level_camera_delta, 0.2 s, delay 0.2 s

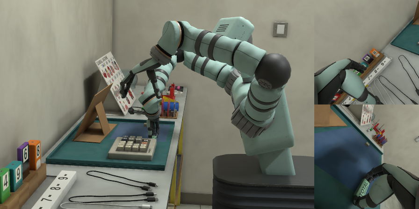R -1 593 2061, 0 100 0, 26 0 97, 46, tips 13 9 104, 17 67 106, 4 68 105. L -37 300 1476, 0 100 0, 100 0 -9, 81, tips 13 10 103, 18 -89 104, 3 -90 105. Base. Camera 616, 1 22 98, 100 -3 0

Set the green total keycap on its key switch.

R499492500500500500483t501513499i500491499m500495499 L500500500 B500500500
